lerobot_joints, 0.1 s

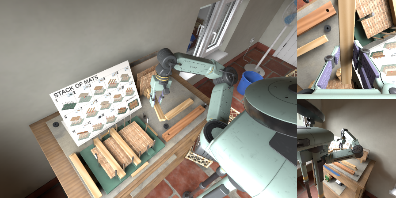R joints 64 107 -57 119 -51 103 -87, 552 30 198, -7 13 -99, 45 89 8, 29. Torso joints 619. Base. Camera 189 498 891, 44 -49 -76, -66 -75 11
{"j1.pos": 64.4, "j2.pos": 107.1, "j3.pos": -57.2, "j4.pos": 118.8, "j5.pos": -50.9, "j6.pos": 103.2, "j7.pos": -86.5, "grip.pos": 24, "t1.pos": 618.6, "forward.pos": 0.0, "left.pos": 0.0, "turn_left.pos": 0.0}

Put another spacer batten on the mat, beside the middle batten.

{"j1.pos": 55.8, "j2.pos": 112.1, "j3.pos": -55.5, "j4.pos": 117.7, "j5.pos": -47.3, "j6.pos": 104.0, "j7.pos": -87.8, "grip.pos": 0, "t1.pos": 618.7, "forward.pos": 0.0, "left.pos": -0.1, "turn_left.pos": 0.0}
